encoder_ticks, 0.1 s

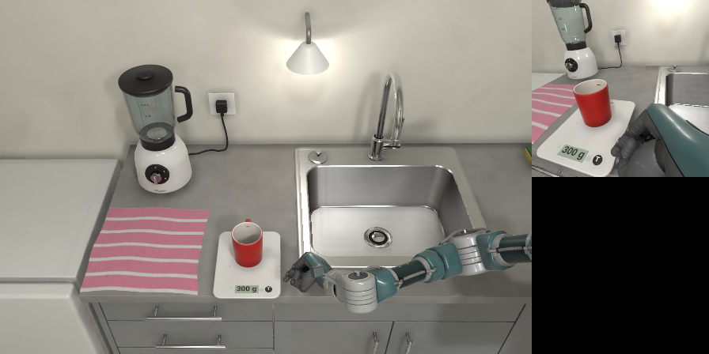R joints 23 36 -29 99 -17 -86 128, 617 -332 978, 70 -8 -71, 1 -99 12, 0, tips 21 45 81, 17 48 125, 6 43 74, -10 40 67, -22 39 60. Torso joints 804. Camera 637 427 1998, 3 -74 -67, -100 -2 -2
2305,2452,1715,3171,1854,1071,3504,0,21,45,81,17,48,125,6,43,74,-10,40,67,-22,39,60,804

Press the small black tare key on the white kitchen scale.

2340,2423,1707,3092,1844,1113,3504,0,22,45,81,18,48,124,6,43,75,-10,40,66,-22,39,60,804
